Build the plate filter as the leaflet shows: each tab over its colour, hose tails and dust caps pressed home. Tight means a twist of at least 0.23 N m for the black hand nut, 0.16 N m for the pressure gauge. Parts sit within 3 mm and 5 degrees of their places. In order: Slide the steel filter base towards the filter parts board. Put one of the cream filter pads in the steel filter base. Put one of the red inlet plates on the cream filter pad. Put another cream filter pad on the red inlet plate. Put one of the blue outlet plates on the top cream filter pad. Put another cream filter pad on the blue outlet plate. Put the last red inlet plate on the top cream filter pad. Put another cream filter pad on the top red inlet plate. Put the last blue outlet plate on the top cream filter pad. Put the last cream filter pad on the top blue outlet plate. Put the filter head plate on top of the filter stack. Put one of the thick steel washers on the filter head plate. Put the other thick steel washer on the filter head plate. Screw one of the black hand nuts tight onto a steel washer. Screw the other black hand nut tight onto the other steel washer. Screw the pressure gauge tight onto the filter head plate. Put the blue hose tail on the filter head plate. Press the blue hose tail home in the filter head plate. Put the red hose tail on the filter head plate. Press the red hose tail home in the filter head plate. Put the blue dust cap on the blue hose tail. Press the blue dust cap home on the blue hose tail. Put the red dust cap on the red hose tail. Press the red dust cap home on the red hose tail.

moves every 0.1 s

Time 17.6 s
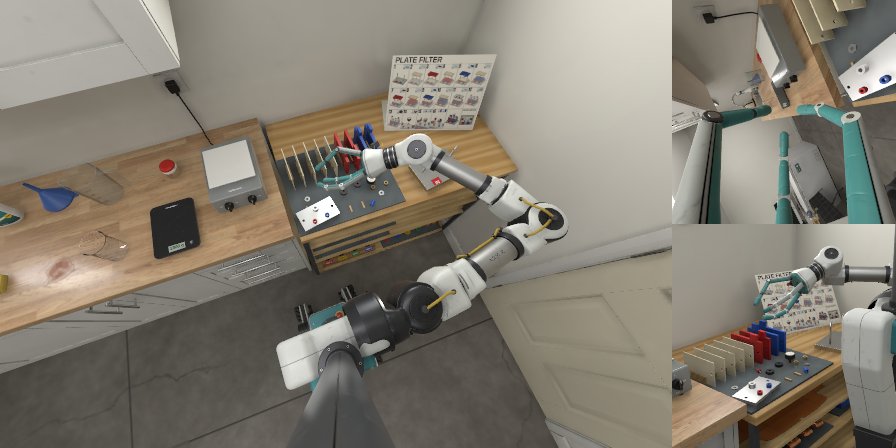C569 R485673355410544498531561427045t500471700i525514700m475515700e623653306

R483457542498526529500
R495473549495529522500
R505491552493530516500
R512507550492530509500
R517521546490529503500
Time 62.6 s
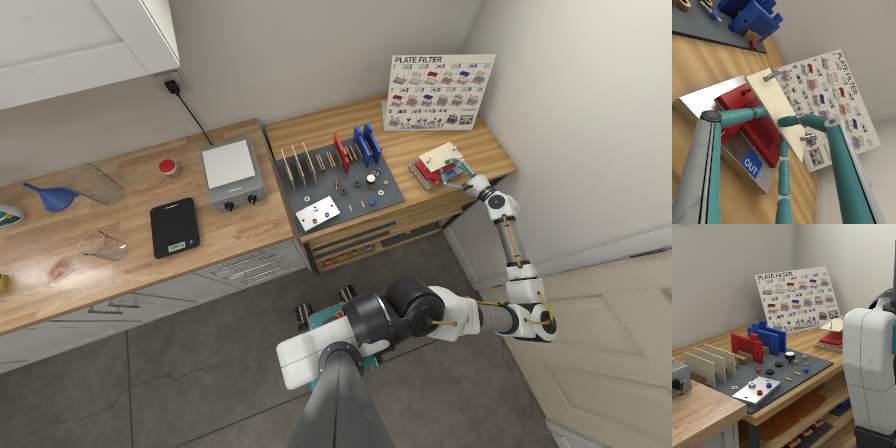C569 R608722403457530585569451553030t500471699i496498691m474515700e628690250

R498523501492500495500
R498515500493500496500
R498507500495500497500
hold
hold
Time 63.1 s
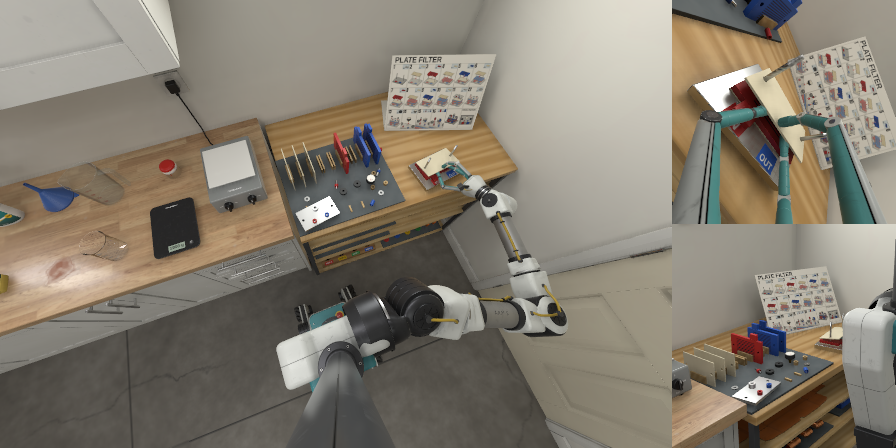C569 R608729404458539582567452557030t500471699i496498691m474515700e630684253

hold
hold
hold
hold
hold
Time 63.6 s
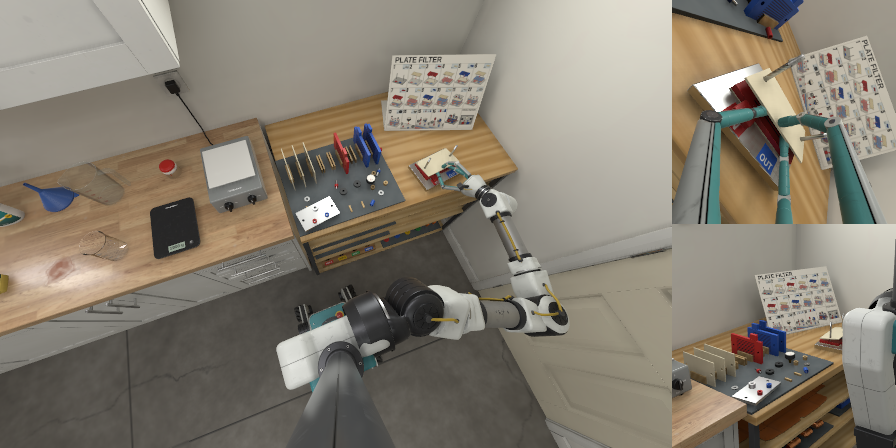C569 R607729404458540582567452557030t500471699i496498691m474515700e631683253

R498498499
hold
hold
hold
R499498499t500501500i513508506m501499500
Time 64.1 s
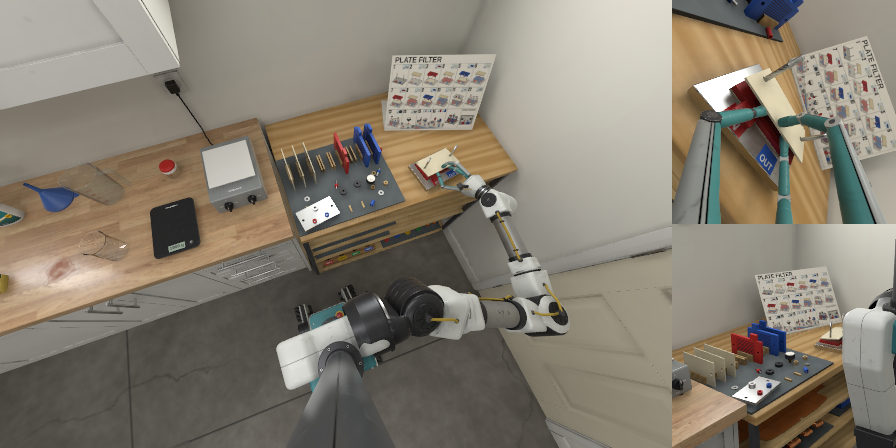C569 R607729404458540582567452557030t500471699i496498691m474515700e631683253

Ri521512508
Ri523513508
Ri516509503
Ri502501499
Rt500499500i495497498
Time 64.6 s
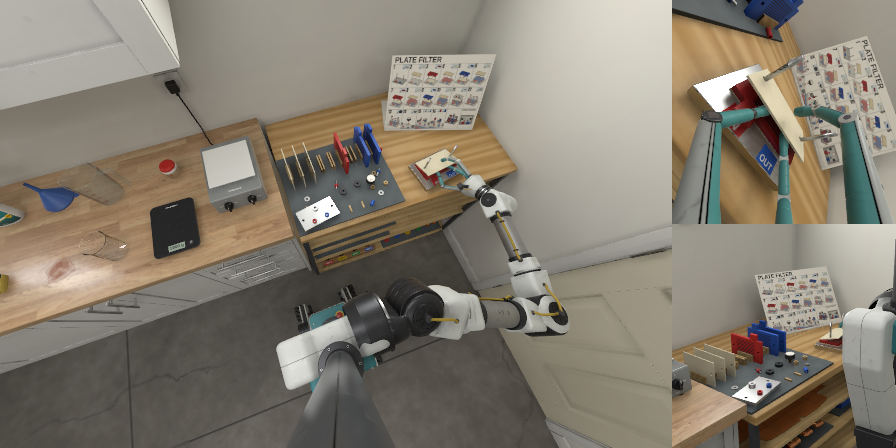C569 R607729404458540582567452557041t500472699i520512699m475514700e631683253

Ri493496498
hold
hold
R501498495
R503497490
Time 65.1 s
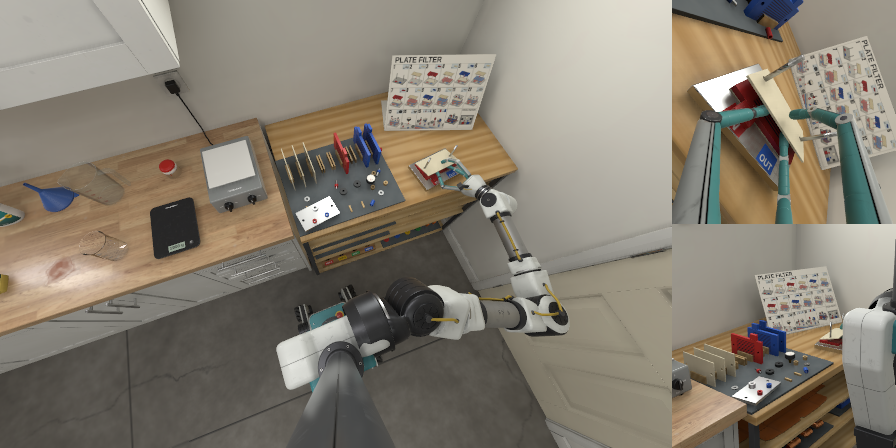C569 R607729403458540582567452557036t500471699i513508697m475514700e631683253

R508497481
R512494474
R513486470499498495500e496504476
R510476472497496489500
R501459481494491478500i501500501
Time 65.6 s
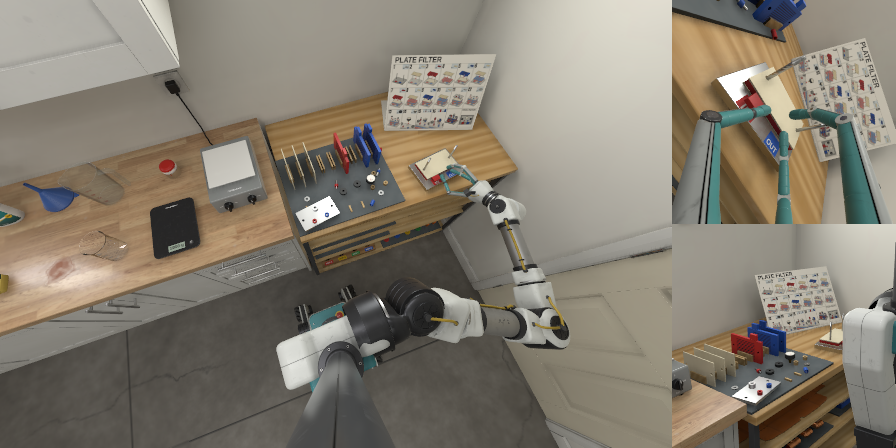C569 R612726395459542581564450558036t500471699i513508697m475514700e629683245

R490446492492486469500i501500502e513453512
R475440506490481463500i501501502e514451535
R462443516489478461500i501500501
R449452527489476462500i501500501
R440461534489475464500
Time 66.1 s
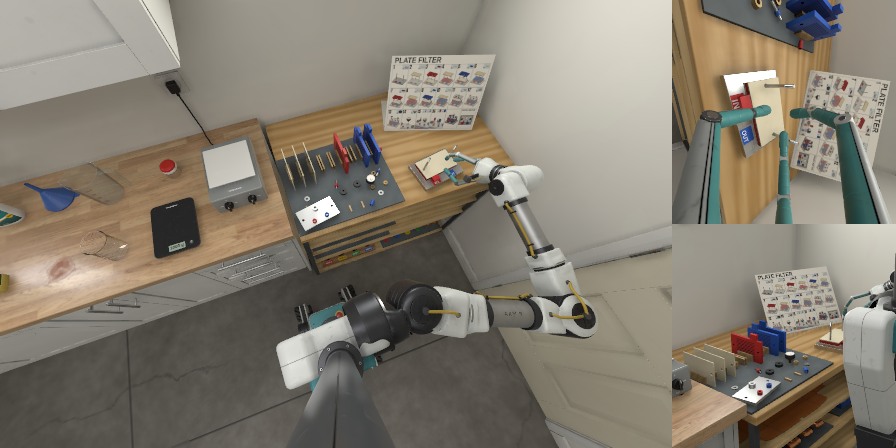C569 R604708396466568565522439576037t500471699i515509699m475514700e634666256

R432470539489473467500
R427475542489472469500
R425480543488472472500
R423485544486473475500
R423489544484474477500
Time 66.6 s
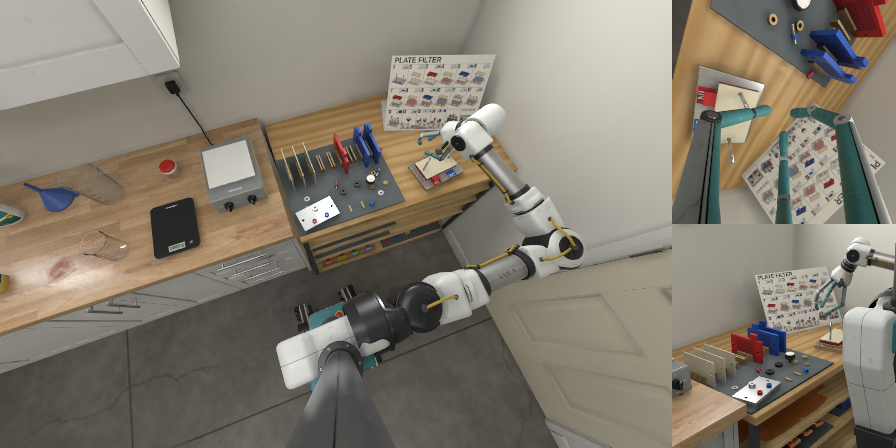C569 R578700410479588542469453583037t500471699i516509700m475514700e627654296

R422493544483475479500
R422497544482476481500
R422501543481478483500
R425507541482479485500e398478583
R430511538483481487500e393481569
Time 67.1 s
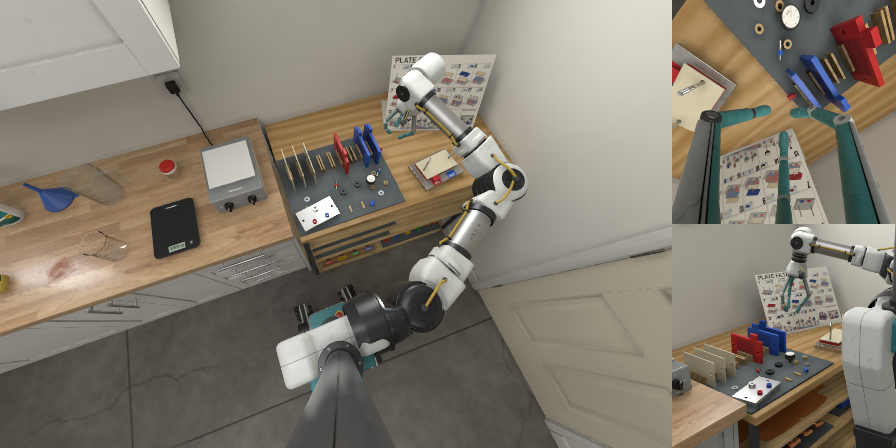C569 R550701425493599514435485575037t500471699i516509700m475514700e596646334

R444512529487484490500
R460510520491488493500
R478506510
hold
hold
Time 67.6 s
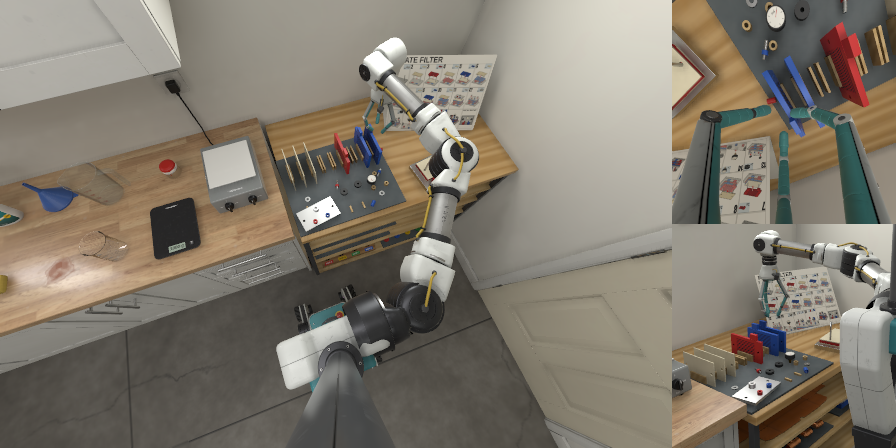C569 R536705433501600500423501564037t500471699i516509700m475514700e572642347

R499500499
hold
hold
hold
hold
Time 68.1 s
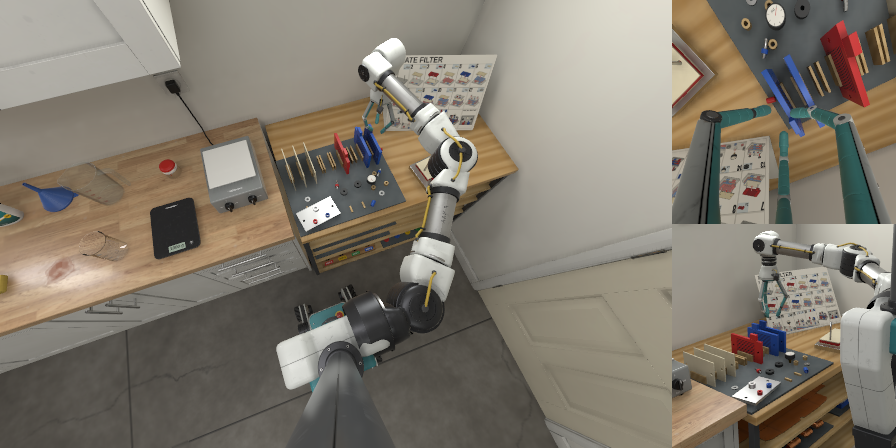C569 R536705433501600500423501564037t500471699i516509700m475514700e571643347

hold
hold
R500498497
hold
hold
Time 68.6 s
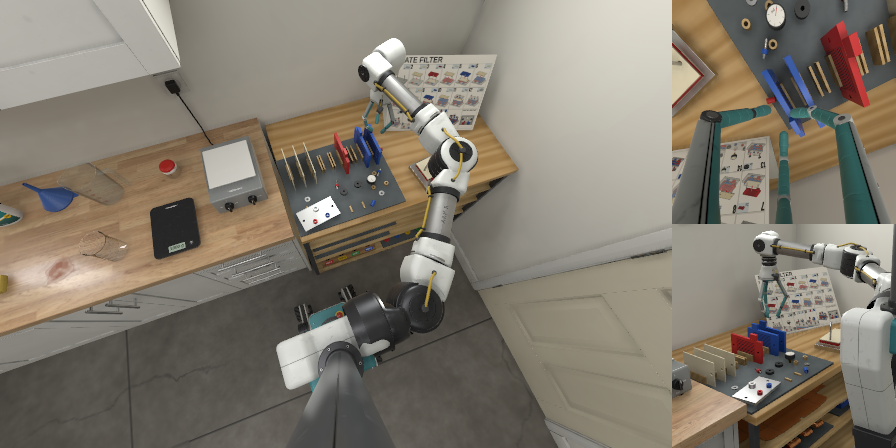C569 R536705433501600500423501564037t500471699i516509700m475514700e571643347

hold
hold
R499507498
R499516498
R499530498
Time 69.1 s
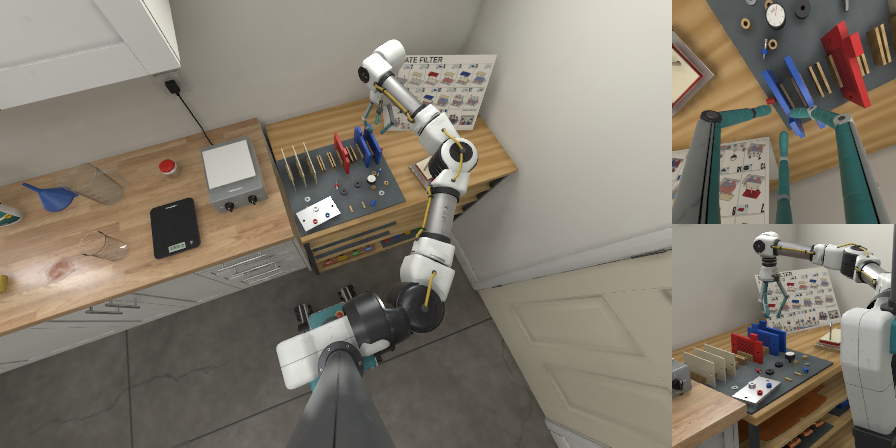C569 R536707433501600500423501564037t500471699i516509700m475514700e572643347

R500539498
R499541497
R499536497
R497524497e499509501
R496513497
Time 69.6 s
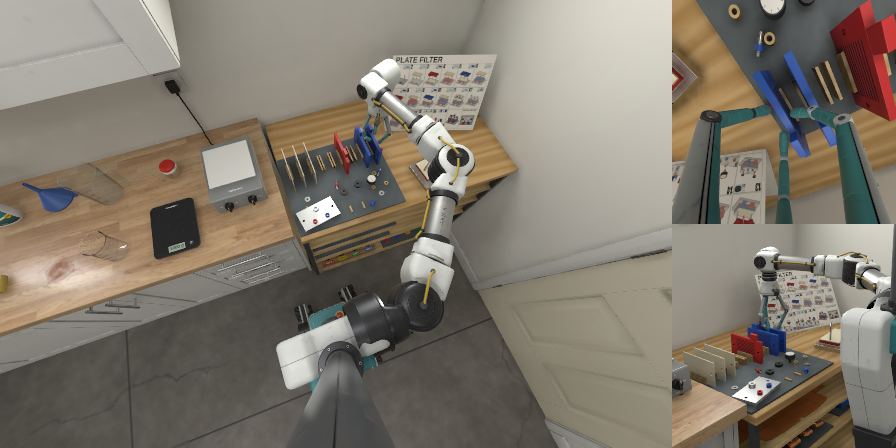C569 R536721432502600500423501564037t500471699i516509700m475514700e573650347

hold
hold
hold
hold
Ri477487490
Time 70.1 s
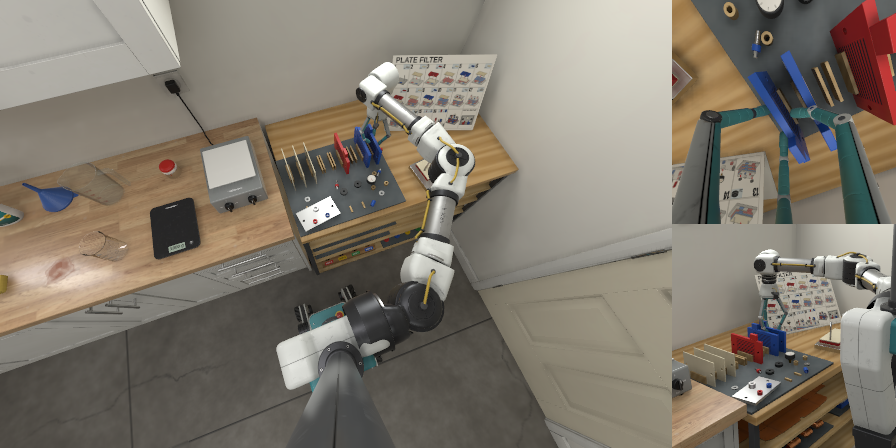C569 R535723432501600500423501564037t500471699i515509700m475514700e573649347

hold
Ri479488490
Rt500502500i478488488m501502500
Rt500503500m502504499
Rt500505499m503505499
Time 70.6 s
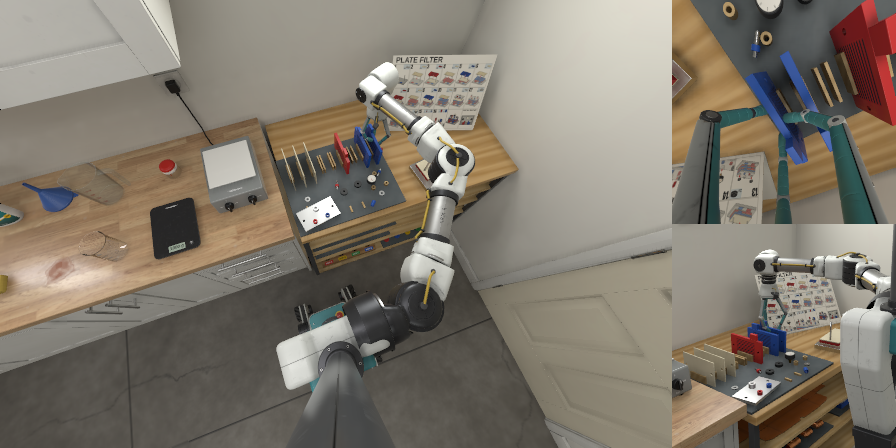C569 R535723432501600500423501564030t500469700i504502695m474513700e573650347

Rt500506499m505506499
Rt500507498m506506499
Rt500508499m507506500
hold
hold
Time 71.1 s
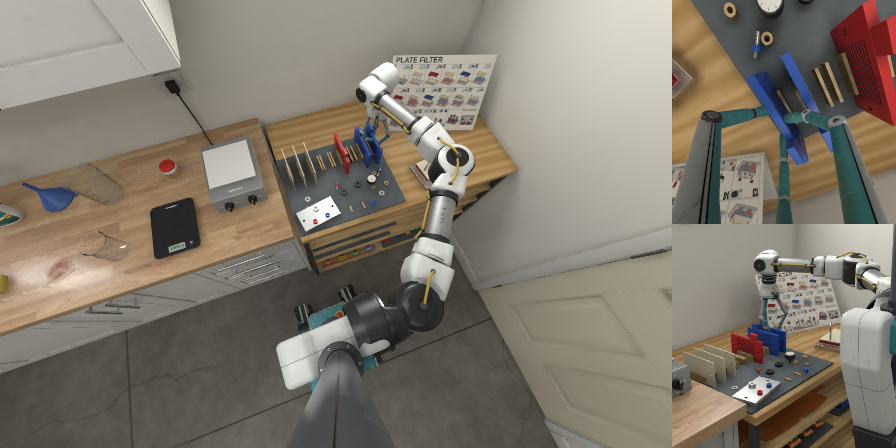C569 R535723432502600500423501564029t500472700i504503695m474515700e574650347

R499498499
hold
hold
R499493499
R499487499501501500500
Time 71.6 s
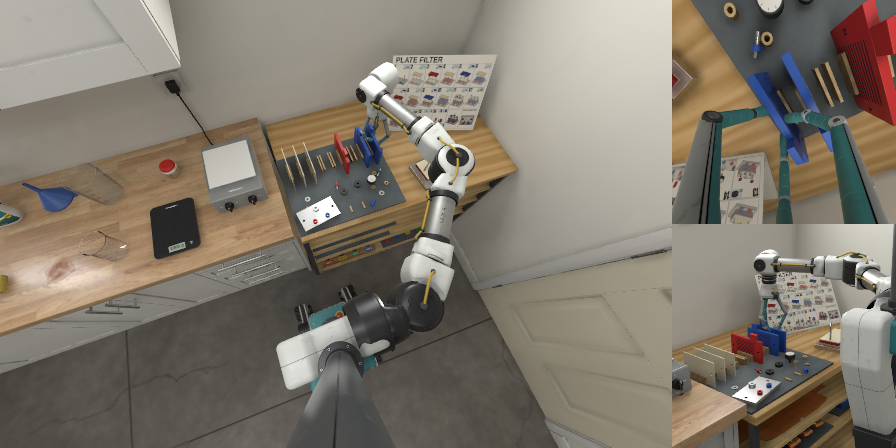C569 R535723432502600500423501564029t500472700i504503696m474515700e573650347

R500472498504501502500
R502458495508502504500
R510448489514505508500
R520446481519510512500
R535453472523518517500t500498500m502498499
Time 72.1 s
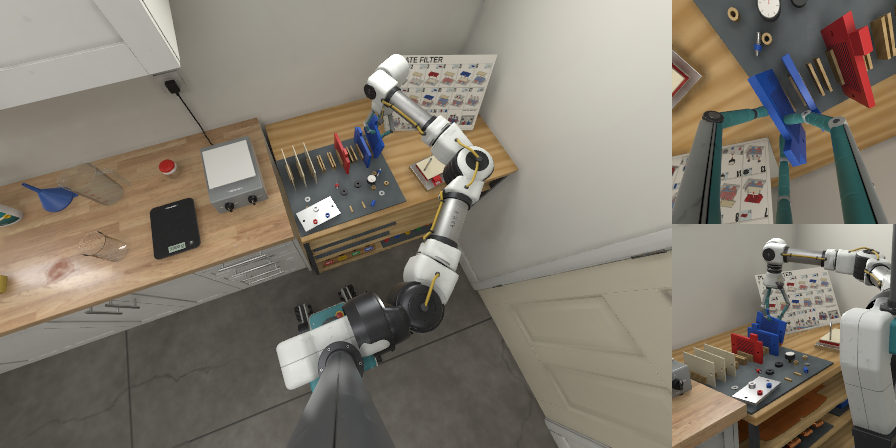C569 R536711431497600509425492566029t500473700i503504695m473516700e586646341

R547462463524525521500t500497499m505497498
R557471455523530526500t500496499m508498497
R562478451522533529500t500500499m513504497
R565483450520533533500t500505499m517509497
R566486451519531536500t500509499m518512498e564520379
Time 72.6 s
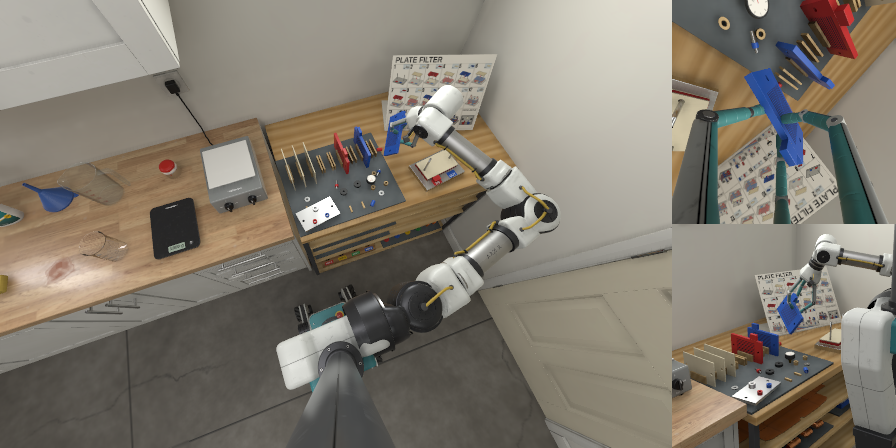C569 R556697419477585548466447578030t500467699i502500694m473511699e621652307

R567490454518528538500e549520377
R567495459517526540500e533522382
R568501466516522542500e520524392
R568508472516519543500e508527406
R567514478516516542500e500532425
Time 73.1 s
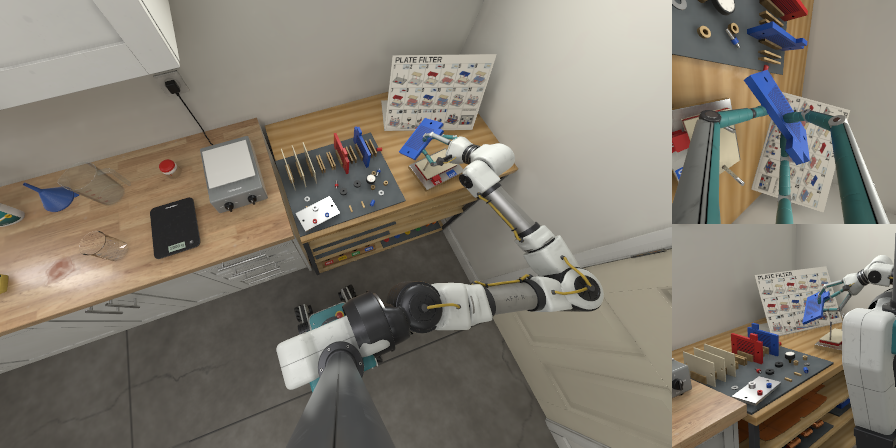C569 R579694407462558572520429568029t500470699i504502695m476515699e635661264

R565519484515514540500e493549444
R560525488514512537500e486567461
R553532491513509536500e479582477
R538532493511505530500e476581490
R524526496509502523500e477568499
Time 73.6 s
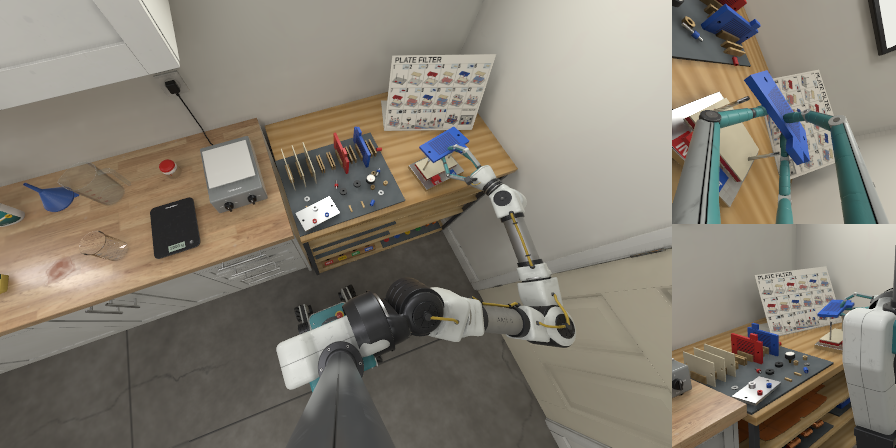C569 R605703403455518588568443547029t500470699i504502695m476515699e630684247

R511515497506500514500e482547503
Re489526504
R501501498501500503500
hold
R499499499
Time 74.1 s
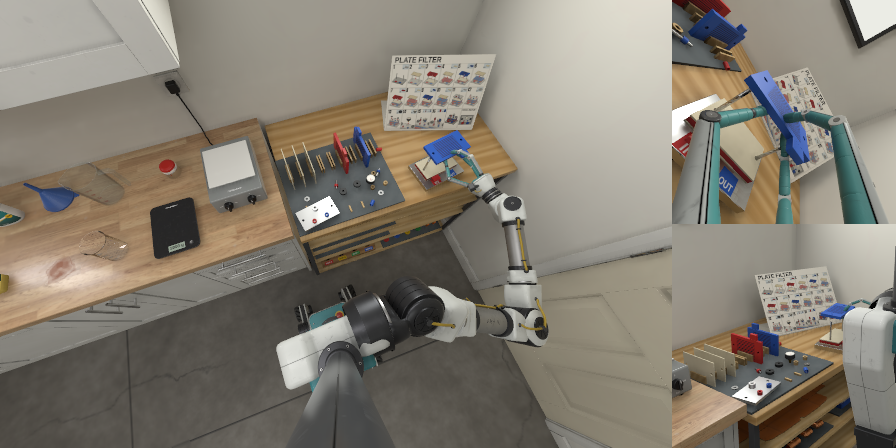C569 R607707402454508588575450544029t500470699i504502695m476515699e625695247

hold
hold
hold
hold
hold
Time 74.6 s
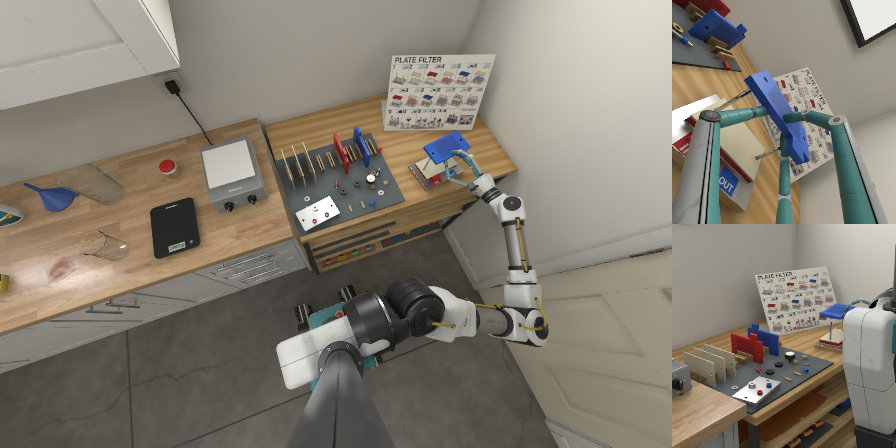C569 R607707402454508588575450544029t500470699i504502695m476515699e625695247

hold
hold
R499497500
hold
hold
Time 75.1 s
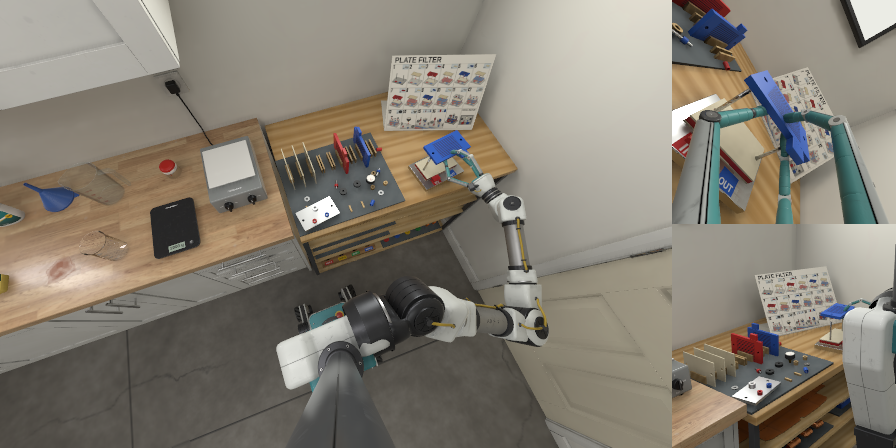C569 R607707403454508588575450544029t500470699i504502695m476515699e625695247

R499498499
hold
hold
R498501499
R498505499499500501500
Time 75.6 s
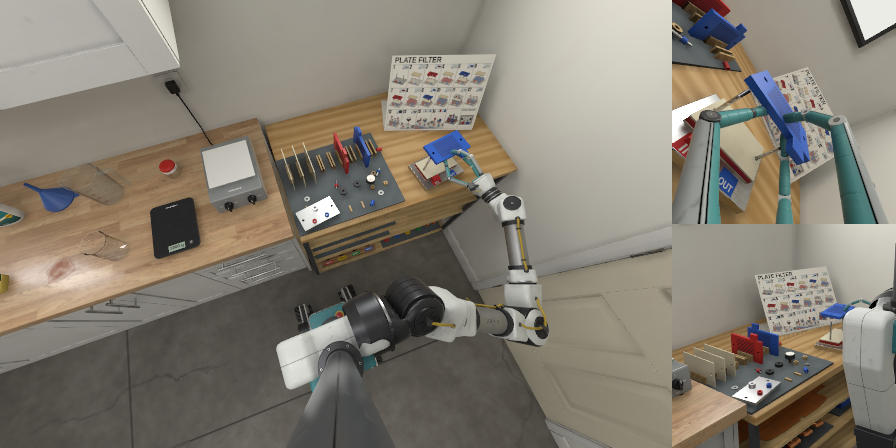C569 R607707403454508588575450544029t500470699i504502695m476515699e625695247

R499510499497500501500
R499513499
R499513499
R499512499499501500500
R499509499
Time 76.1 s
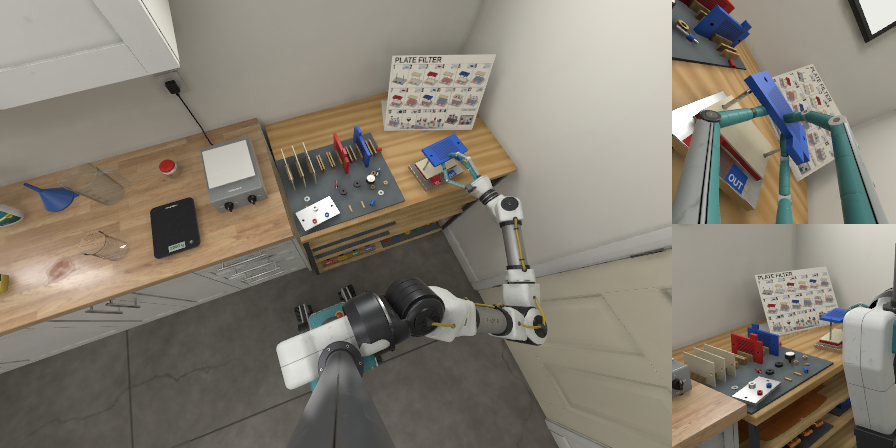C569 R607712403454510588575452545029t500470699i504502695m476515699e625696248

R499506499
R499503499
hold
hold
hold
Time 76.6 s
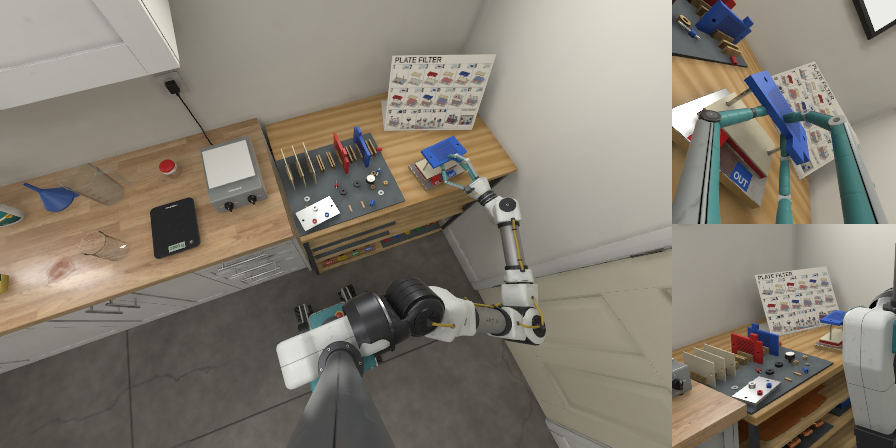C569 R607714403454510588576452545029t500470699i504502695m476515699e625696248

hold
R499502499499500500500
R499508499498500499500
R499517499497500498500
R499526499495500497500
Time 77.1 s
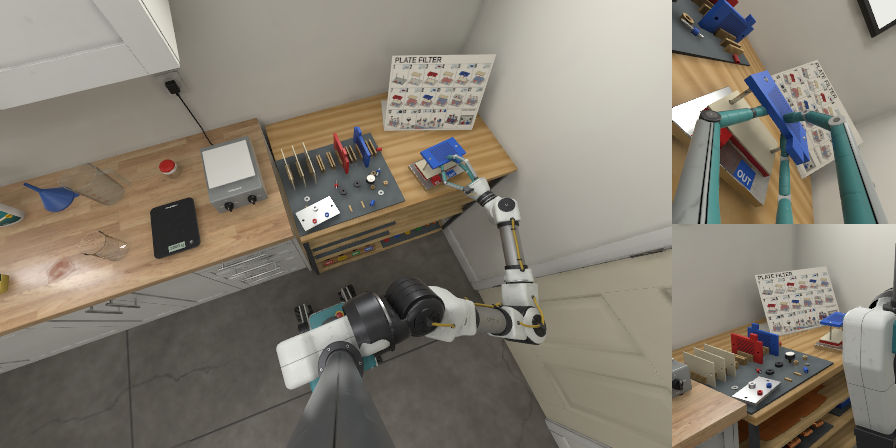C569 R607717403454512588575453546029t500470699i504502695m476515699e625696248

R499529500494500497500
R498529500493500497500
R499522500494500497500
R499515499495500497500
hold
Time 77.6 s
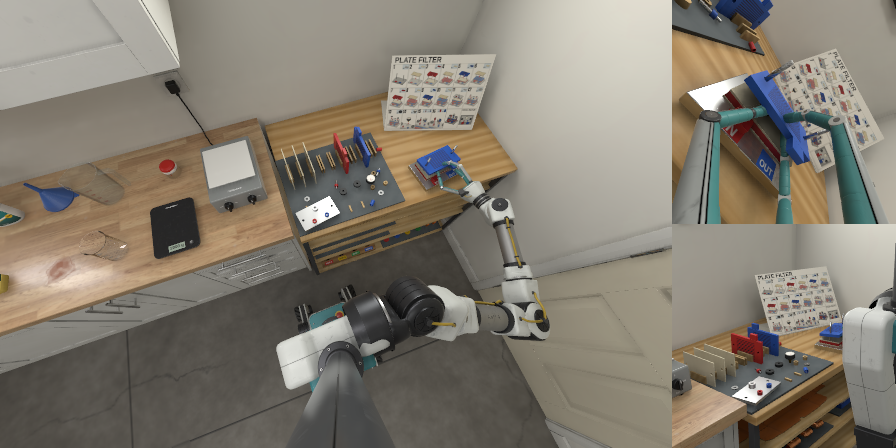C569 R607728403455521587574454549029t500470699i504502695m476515699e626693250

hold
hold
hold
hold
Rt500501501i512507500m498498501
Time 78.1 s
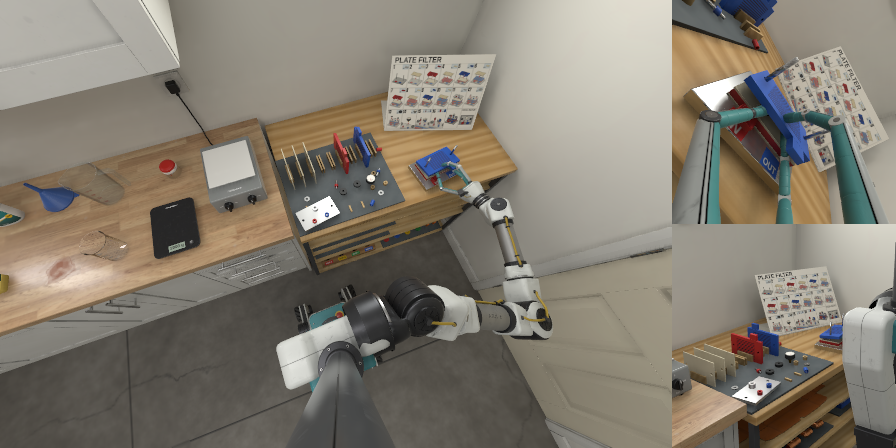C569 R607729403455523586573454550029t500470699i504502695m476515699e627692250

Rt500502501i510506498m497497501
Ri510505497m496496501
Rt500502500i507504500m499499500
Ri501501501m500500499
Rt500503499i498499503m501501499
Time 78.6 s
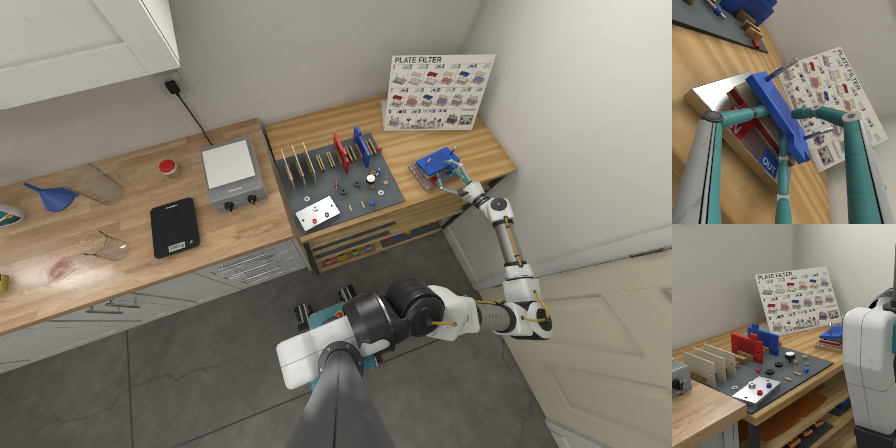C569 R607729403455523586573453550039t500471700i517510693m474513700e627692250

Rt500503498m501502499
Rt500503498i498499501m501501500
Rt500502498
hold
R499498499t500501500
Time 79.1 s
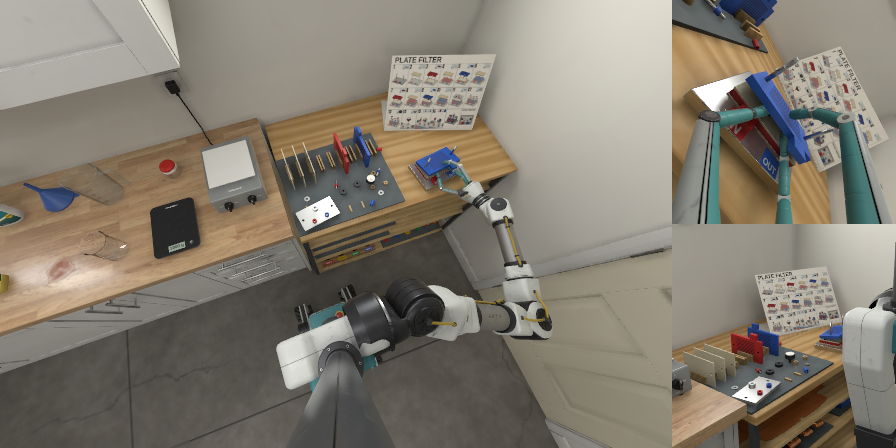C569 R607729403455522586573453550036t500471698i514508695m475515699e627692250

Rt500501501
Rt500502502
Rt500502502
hold
R501497496
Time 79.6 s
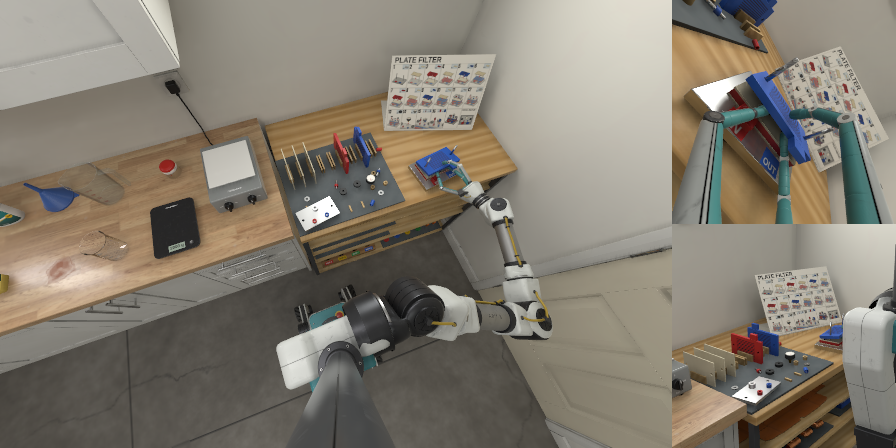C569 R607729403455522586573453550036t500471701i514508695m475515699e627692250

R504497491t500501498
R508496481t500501497
R512494473500500499500t500501496
R511485469498499493500
R506473472496497486500t500500499
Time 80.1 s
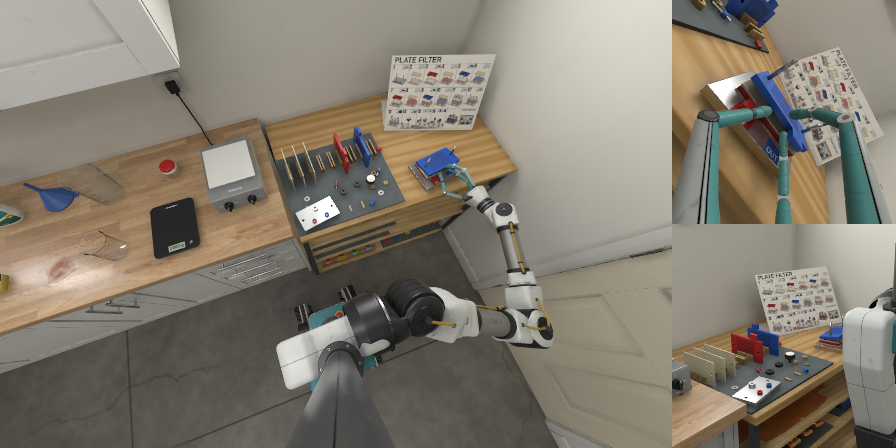C569 R611728396455523586572453550036t500472697i514508695m474514699e626692244

R493457481493493475500t500499502e517443488
R480445491491490467500m502505500e520428502
R463444500490487463500i501500502m500501500e518428516
R449449508490486464500t500500501i501501503e514436530
R436459514491486467500m499499500e510452544
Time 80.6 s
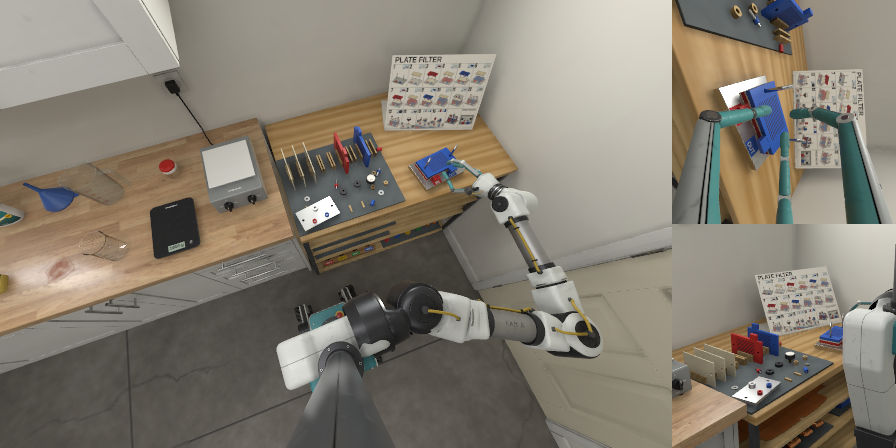C569 R606713391459547578547437562037t500471699i515508697m476516699e633666244

R427469518492486471500i500500502e507466554
R421477520493486474500i500500501m500499500e503478565
R417481522494485477500e499486573
R416483522494485478500e493490581
R415484522494484479500
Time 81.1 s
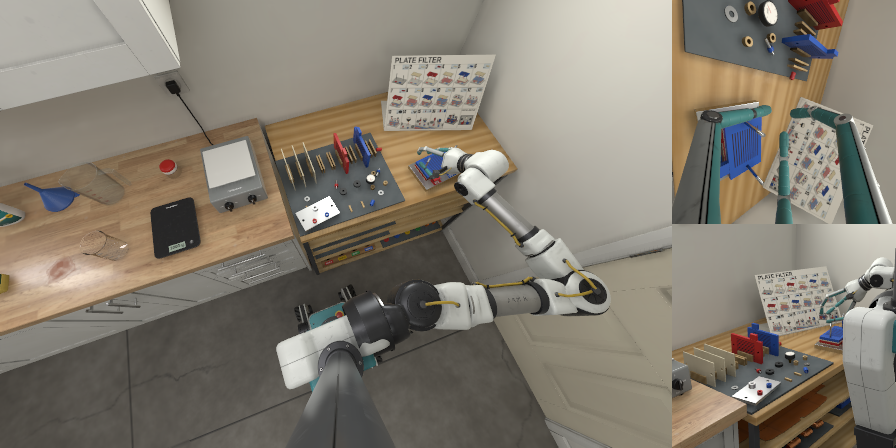C569 R575704399467570563505435576037t500471700i515509699m475514699e634657268

R414485521493484479500
R414486521492483480500
R414487518491483481500
R414489516491483482500e452491595
R413491512490484483500e444486590
